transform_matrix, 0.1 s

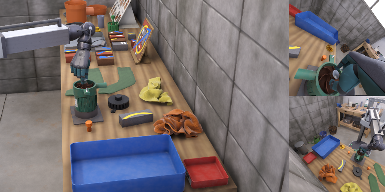R 657 312 186, -1 0 -100, -15 -99 0, 15, tips 15 24 122, 15 71 123, 6 36 86, -8 31 78, -18 32 70. Base. Camera 981 -1387 990, -2 89 -46, 100 3 1
matrix: 0.988 -0.153 -0.008 0.657 -0.153 -0.988 -0.001 0.312 -0.008 0.002 -1.000 0.186; gripper: 0.015; thumb: 0.015 0.024 0.122; index: 0.015 0.071 0.123; middle: 0.006 0.036 0.086; ring: -0.008 0.031 0.078; little: -0.018 0.032 0.070
base: 0.000 0.000 0.000

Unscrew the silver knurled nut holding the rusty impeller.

matrix: 0.988 -0.152 -0.009 0.657 -0.152 -0.988 -0.001 0.312 -0.009 0.003 -1.000 0.186; gripper: 0.007; thumb: 0.015 0.030 0.122; index: 0.015 0.065 0.123; ring: -0.008 0.031 0.077; little: -0.018 0.032 0.071
